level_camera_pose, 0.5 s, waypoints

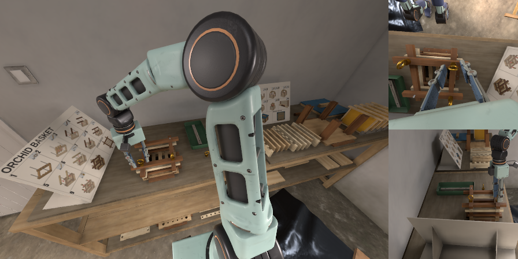R -238 466 349, 0 100 0, -84 0 -55, 42. Base. Camera 630, 0 64 77, 100 0 0
R440617337500600500416500445042 B500500500

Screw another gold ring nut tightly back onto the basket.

R440617337500600500464500407003
